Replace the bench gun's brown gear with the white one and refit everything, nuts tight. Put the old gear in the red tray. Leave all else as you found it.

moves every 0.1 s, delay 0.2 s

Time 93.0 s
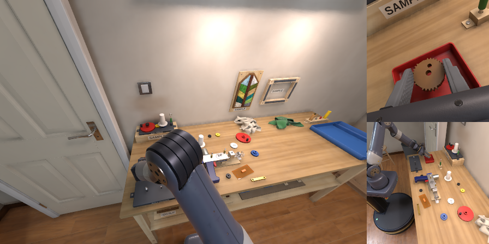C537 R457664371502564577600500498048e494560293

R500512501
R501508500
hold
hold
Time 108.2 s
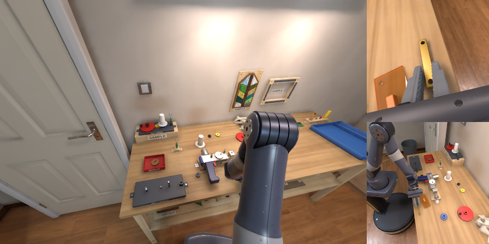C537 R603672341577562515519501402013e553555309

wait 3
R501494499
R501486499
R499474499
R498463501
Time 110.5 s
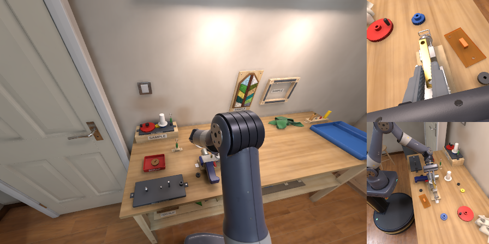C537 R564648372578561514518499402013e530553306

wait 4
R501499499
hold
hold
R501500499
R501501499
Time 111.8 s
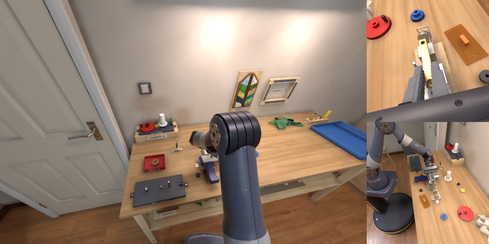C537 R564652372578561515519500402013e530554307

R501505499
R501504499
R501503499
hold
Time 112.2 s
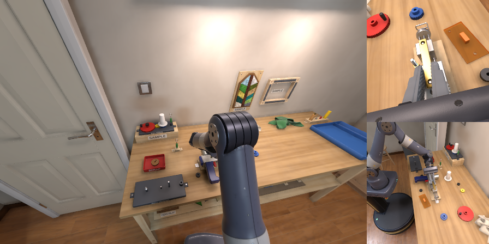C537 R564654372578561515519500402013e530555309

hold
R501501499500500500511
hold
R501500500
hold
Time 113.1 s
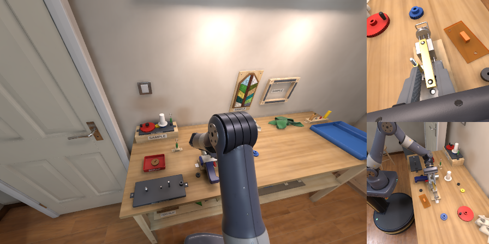C537 R564653372578561515519500402024e530554308

R513475492500497501508
R528484482500496500500
R540493474500495500500
R544498471500494500500
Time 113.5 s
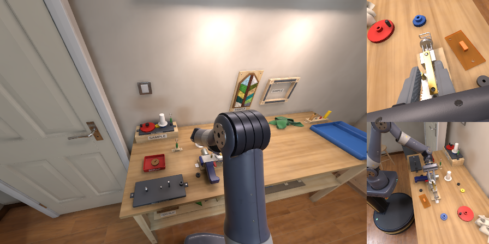C537 R568644370577562517522500402032e534548299

R542507473500494500500
R537519476501493500500
R528530482501493500500
R517536489500494500500
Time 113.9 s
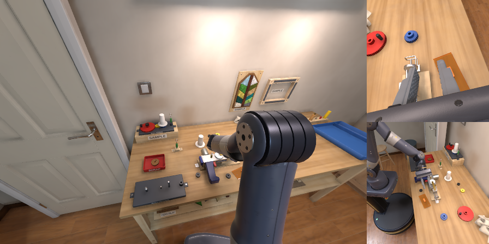C537 R586646358575562524530500405032e543543292

R508534495500496500500
R503523498500498500500
R500512499
R500504500
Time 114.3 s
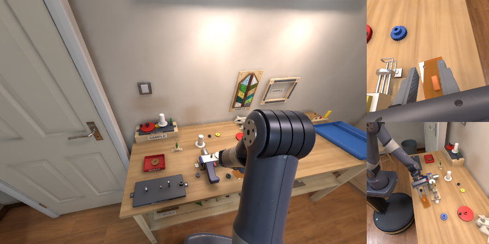C537 R593660354572562530538500407032e546548300

R500501500
hold
hold
R500503499500499499494
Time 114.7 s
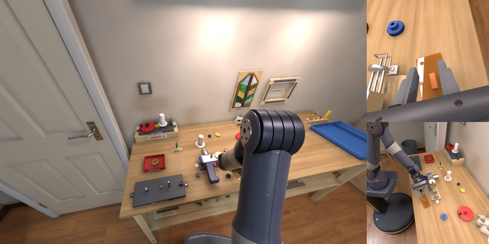C537 R593662354572562530538500408032e546549302

R500508499
R500514499
R500519499
R500516500
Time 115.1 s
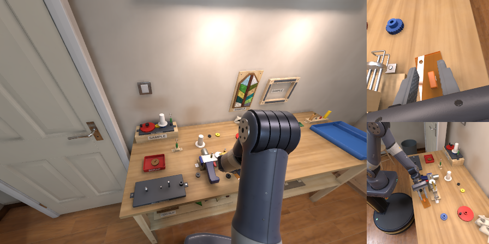C537 R593666354573562531539500408032e546551305

R501510500
R501505499
hold
hold
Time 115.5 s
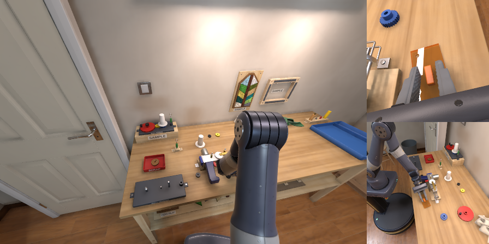C537 R593671354573562531539500408026e547555309

R500499499500500500474
hold
hold
hold
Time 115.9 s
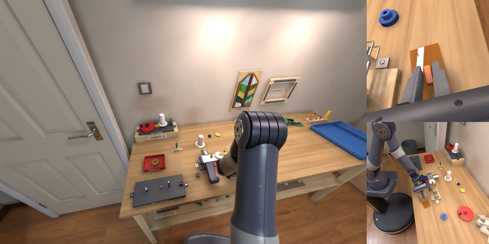C537 R593671354573562531539500408011e547555310

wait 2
R500493500
R500484500
R499470499500501500500
R497458500500503500500
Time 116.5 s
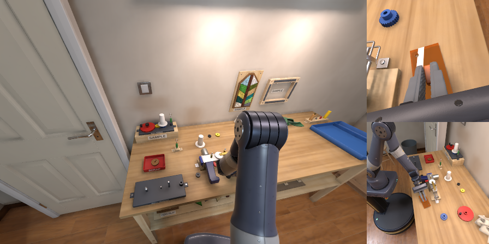C537 R592669354573562531539500408011e546553307

R492451503500505500500
R485450507500506500500
R473460512500507500500
R462474517500507500500
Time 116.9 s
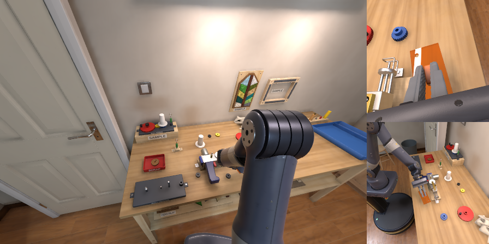C537 R590651355574561527534500406011e543543291

R455487522500506500500
R454496523500505500500
R456501522500504500500
R461504519500503500500
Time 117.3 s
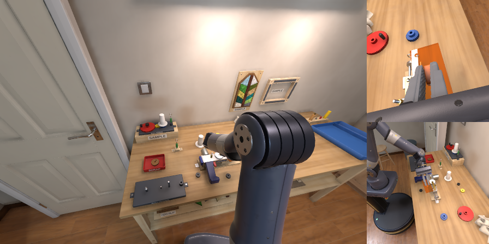C537 R573640364577561519524500403011e534545295

R474506513500503500500
R487508506501503500500
R497505501
hold
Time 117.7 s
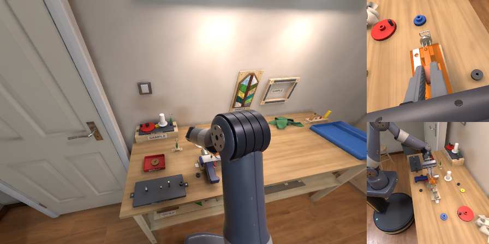C537 R559642371578561515520499402011e529550301

hold
hold
R501500500
R501502500
R501503499
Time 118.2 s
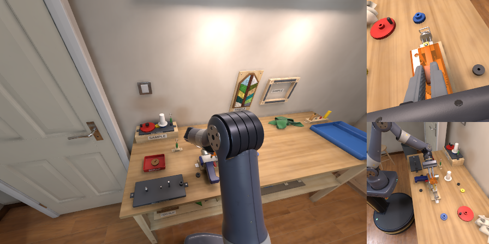C537 R558644371578561515519500402011e528551303

R501503499
R501504499
R501504499
R501504499
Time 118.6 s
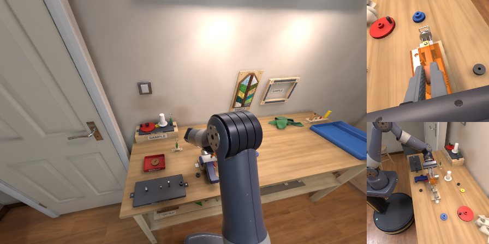C537 R558645372578561515519500402011e528552304

R501504499
R501504499
R500504499
R500504499
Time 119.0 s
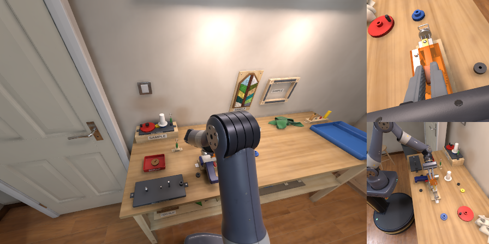C537 R558647371578561515519500402011e528552304

R501503499
R501502499
hold
hold
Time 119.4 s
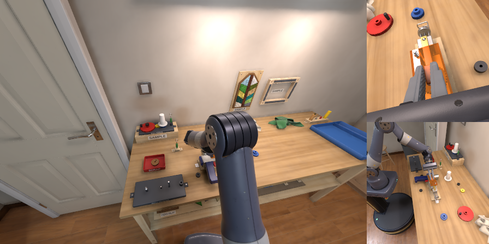C537 R558649371578561515519500402011e527553306

R501500500500500500513
hold
hold
R500499499
R500496499
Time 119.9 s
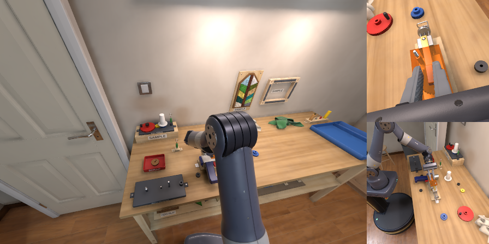C537 R558649372578561515519500402024e527553306

R501489499
R499486498503503504511
R495487496508508510500
R486490489513514515500
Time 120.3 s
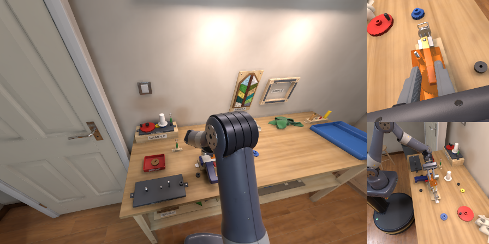C537 R558646371577562515518501402025e528551303

R474494480516519519500
R465498473516522521500
R463501471514523521500
R464503472512525521500
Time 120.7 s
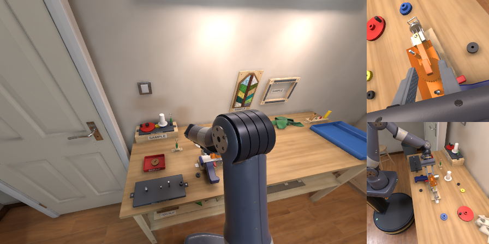C537 R549643365564576512492523403035e529545293

R468505476511527521500
R472509480510527520500
R476514483508528520500
R480520486506530520500
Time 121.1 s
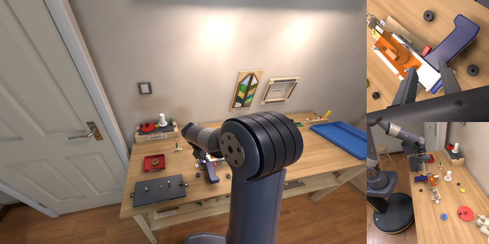C537 R534645355542590508448531420035e531541285

R483526488504530520500
R487529491502528518500
R491531494500527517500
R495527497499521513500
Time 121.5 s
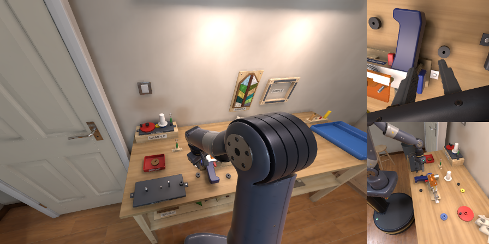C537 R525655349516599504412516455035e533542287

R498520499499513508500
R500511499500506504500
hold
hold
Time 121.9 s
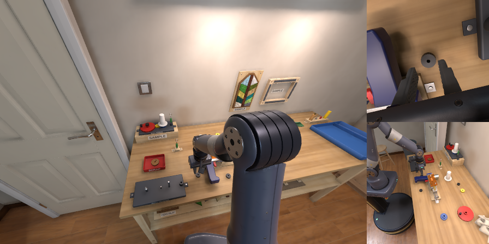C537 R523666348501600500402501481035e534544292

hold
R500503499
R500507499
R500512500
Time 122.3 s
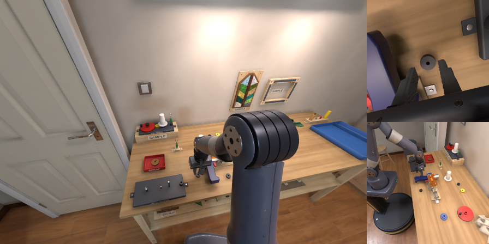C537 R523667348500600501402500481035e534544293

R501515500499500500500
R501513499
R500508500
R500503499
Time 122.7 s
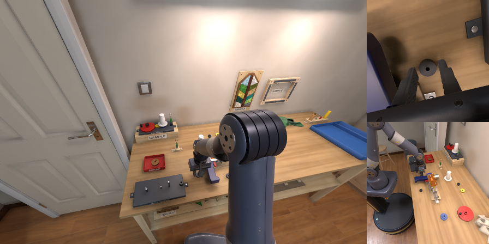C537 R523672348500600500402500481035e533547297

R501501499
hold
R501499500500500500465
hold
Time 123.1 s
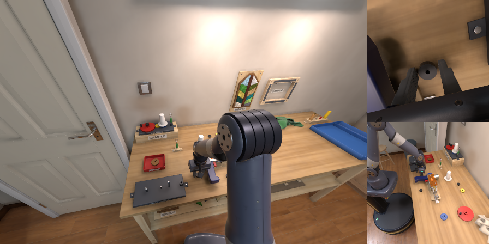C537 R523674348500600500402500481035e532547298

R500500499
R500500499
hold
hold
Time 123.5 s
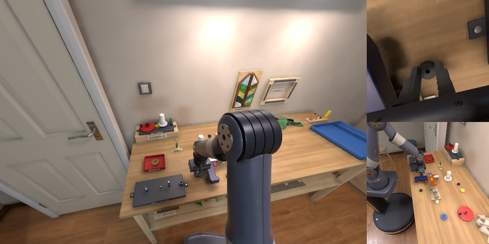C537 R523673348500600500402500481024e532547298

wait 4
R500494499
R500486499500497500500
R501475500500481500500
R502466502501464500500
R504463503501454500500
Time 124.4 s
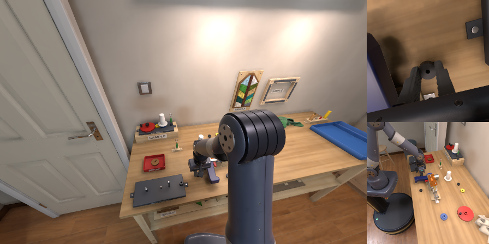C537 R523669348500600499403500476024e533545294

R506465504500450500500
R508469506500448500500
R509474508500448500500
R511480510500448500500
